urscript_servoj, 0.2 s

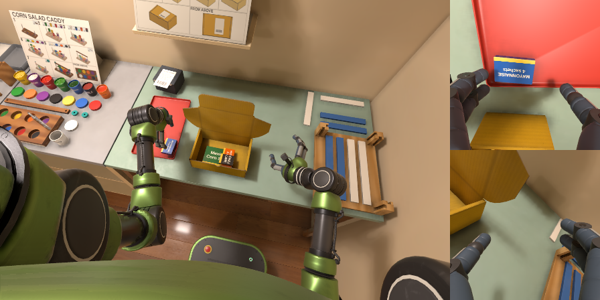R joints 2 -16 117 40 -78 13, 515 -123 166, 87 27 -42, 48 -65 59, 95, tips 0 -56 146, 12 55 147, -12 56 147. L joints 21 3 98 16 -64 155, 527 364 81, 0 0 -100, 100 -2 0, 96, tips 0 57 146, 12 -56 147, -12 -56 147. Torso joints 755. Base. Camera 95 14 891, 45 10 -89, 21 -98 0
servoj([0.0283, -0.2862, 2.0410, 0.6996, -1.3643, 0.2247]) # right
rq_move(64) # right
set_thumb([0.000, -0.056, 0.146]) # right
set_index([0.012, 0.055, 0.147]) # right
set_middle([-0.012, 0.056, 0.147]) # right
servoj([0.3695, 0.0531, 1.7162, 0.2779, -1.1215, 2.7129]) # left
rq_move(60) # left
set_thumb([0.000, 0.057, 0.146]) # left
set_index([0.012, -0.056, 0.147]) # left
set_middle([-0.012, -0.056, 0.147]) # left
set_torso([0.755])
set_base([0.000, 0.000, 0.0000])

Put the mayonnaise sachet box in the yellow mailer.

rq_move(63) # right
set_thumb([0.000, -0.057, 0.146]) # right
set_index([0.012, 0.056, 0.147]) # right
servoj([0.3778, 0.0155, 1.6672, 0.2963, -1.0417, 2.6765]) # left
rq_move(73) # left
set_thumb([0.000, 0.054, 0.146]) # left
set_index([0.012, -0.054, 0.147]) # left
set_middle([-0.012, -0.054, 0.147]) # left
set_base([0.000, 0.000, -0.0002])
